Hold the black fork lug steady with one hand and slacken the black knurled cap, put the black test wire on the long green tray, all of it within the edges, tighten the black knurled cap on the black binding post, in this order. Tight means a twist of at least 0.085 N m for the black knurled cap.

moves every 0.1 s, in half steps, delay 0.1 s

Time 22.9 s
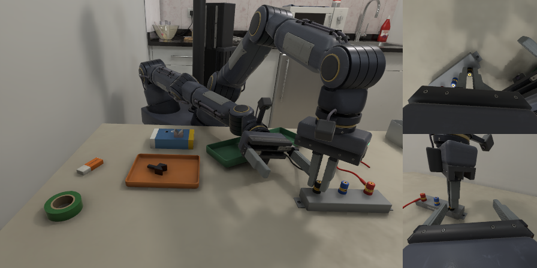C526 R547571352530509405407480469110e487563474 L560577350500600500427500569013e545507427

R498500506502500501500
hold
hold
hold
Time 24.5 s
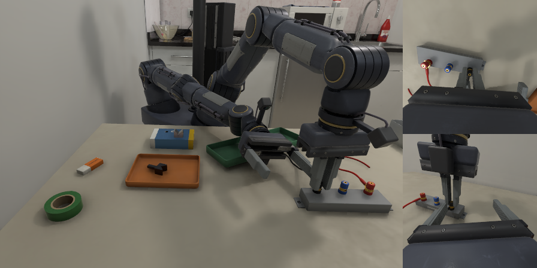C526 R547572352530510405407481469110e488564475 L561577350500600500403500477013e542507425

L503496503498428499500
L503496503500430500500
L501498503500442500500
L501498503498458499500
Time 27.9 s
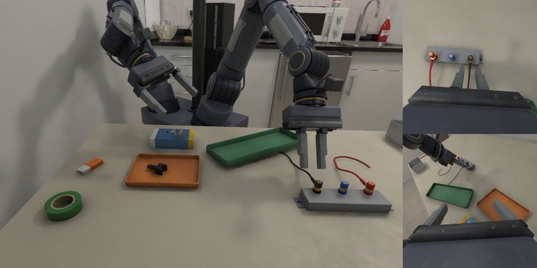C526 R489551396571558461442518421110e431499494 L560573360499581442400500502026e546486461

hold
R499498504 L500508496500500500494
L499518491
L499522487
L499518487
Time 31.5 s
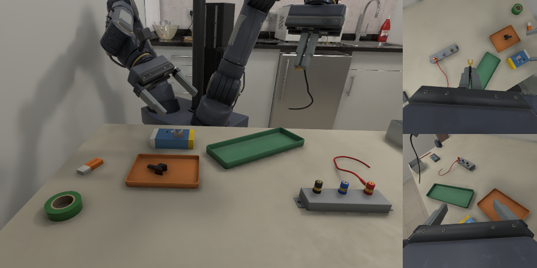C526 R489551396571558461442518421110e431499494 L553525389470588463424501565004e550484486

L459526530507552494500
L461528530504550495500
L464528529504546495500
L470524525504540495500
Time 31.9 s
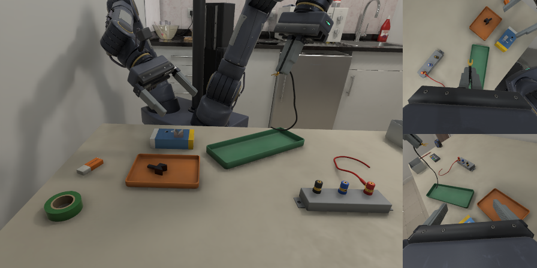C526 R489551396571558461442518421110e431499494 L545531395464591479452501588004e551484484

L473518522504534495500
L480514518501528496500
L486510514501522498500
L490508511503514499500
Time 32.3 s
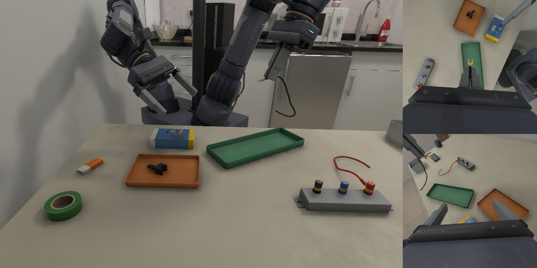C526 R489551396571558461442518421110e431499494 L541535399462592489473500596004e551484483

L493504506502508501500
hold
hold
hold
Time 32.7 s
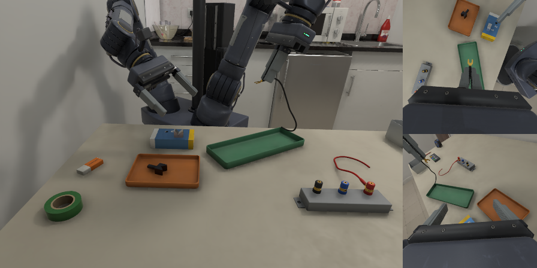C526 R489551396571558461442518421110e431499494 L540536399462592491475500597004e551484482

hold
hold
hold
hold
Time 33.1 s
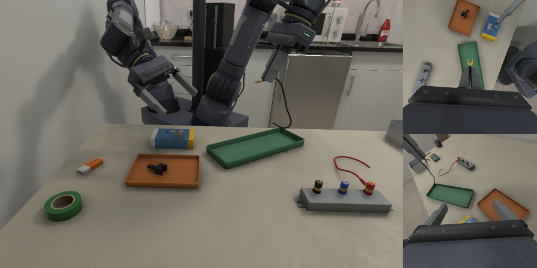C526 R489551396571558461442518421110e431499494 L540536399462592491475500597004e551484482

hold
hold
L499506502
L499518502
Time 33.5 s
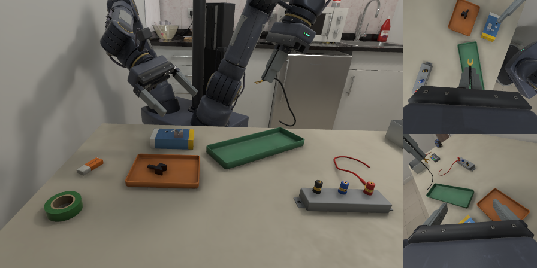C526 R489551396571558461442518421110e431499494 L540537399462592491475500597004e551484482

L497530501
L497538501
L494544500499500497500
L488548498
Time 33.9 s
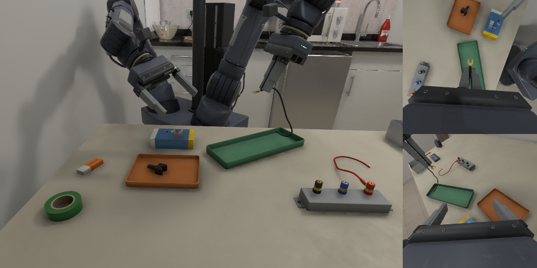C526 R489551396571558461442518421110e431499494 L539544398462592491475500597004e551484482

L474554497
L459560496501498496500
L450566497
L450572497500500496500
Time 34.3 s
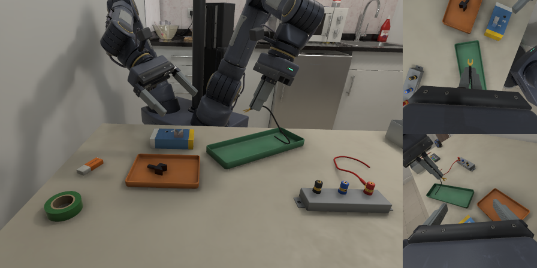C526 R489551396571558461442518421110e431499494 L531559397465593491475500597004e550484479

L454576498500500496500
L460576498500500494500
L471576498500500494500
L483570500501500496500
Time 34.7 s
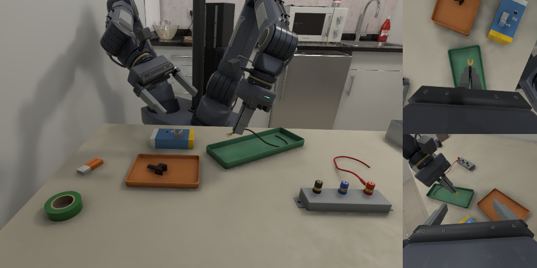C526 R489551396571558461442518421110e431499494 L523576396468595492475500597004e548484472

L491554501501500496500
L497530503
L499512504
hold
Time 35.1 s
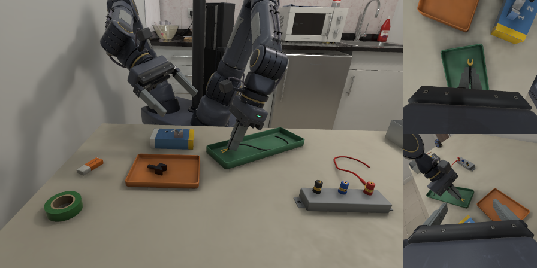C526 R489551396571558461442518421110e431499494 L522582396470595492475500597004e546484467

hold
hold
L499498502500500500518
hold
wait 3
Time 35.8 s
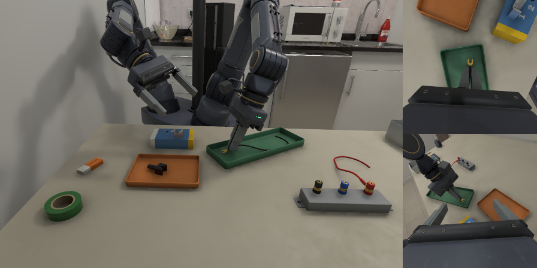C526 R489551396571558461442518421110e431499494 L522582396470595492475500597018e546484467

hold
L501492503
L501480503
L503464499
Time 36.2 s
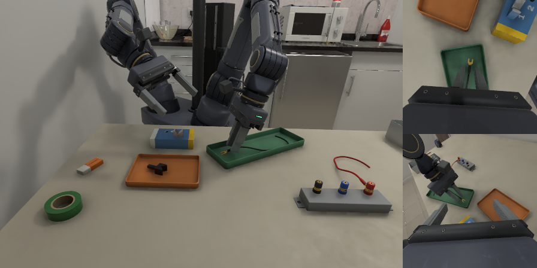C526 R489551396571558461442518421110e431499494 L523580396470595492475500597022e547484468

L505448491
L520440475501494498503
L537438452503484497500
L551456436507468494500
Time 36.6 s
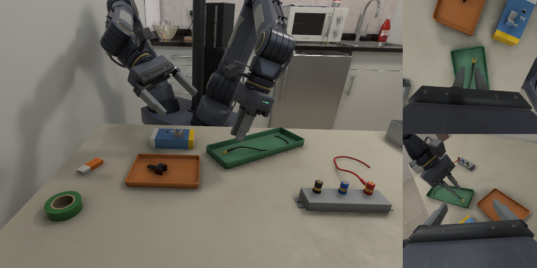C526 R489551396571558461442518421110e431499494 L527569390471595492470499595022e547484468

L556480429510454491500
L560494428512442490500
L560498428512438490500
L560498428513438488500
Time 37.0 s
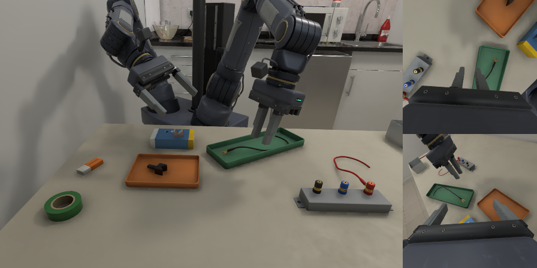C526 R489551396571558461442518421110e431499494 L541566373482598491432495573025e542487456

L560498428511438487500
L560498428511438487500
L560498430513438488500
L557500431512440490500
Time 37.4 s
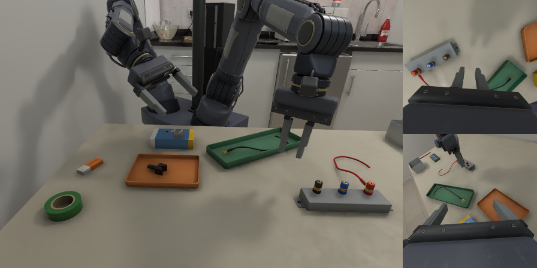C526 R489551396571558461442518421110e431499494 L552566360493600495409496541025e537495438

L553504436510446489500
L540516455507460492500
L523536477504476495500
L508540495499492497497
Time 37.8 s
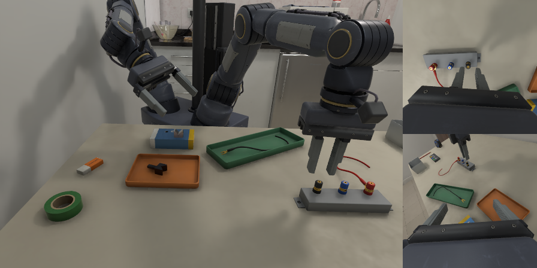C526 R489551396571558461442518421110e431499494 L560570350499600500401499512025e536506424

L500534500
L499520502498500499500
L499512502500500500500
L499508502
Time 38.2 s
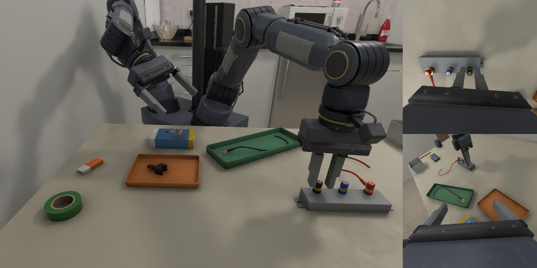C526 R489551396571558461442518421110e431499494 L560576349500600500401500511022e535507423

hold
hold
hold
L500496506500500500497
L499498508500500500478
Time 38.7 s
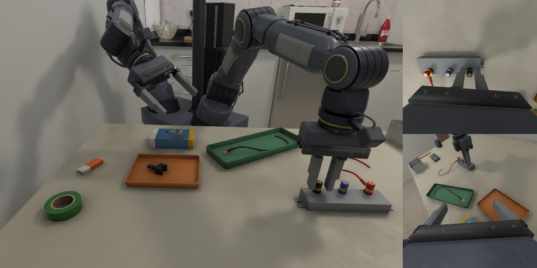C526 R489551396571558461442518421110e431499494 L560577349500600500401500511022e535507423

L500498506
hold
hold
hold
